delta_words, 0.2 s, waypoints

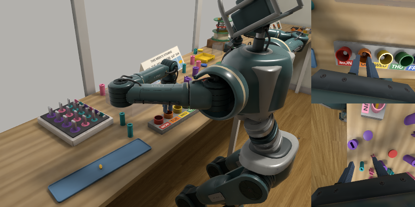R 435 534 1375, 0 100 0, -93 0 37, 54. L 58 616 1023, 0 100 0, 79 0 61, 19. Base. Camera 685, 0 50 87, 100 0 0

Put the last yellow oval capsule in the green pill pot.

R right 0 L left 23 up 14 near 28 cw 2 close 1 B500500500
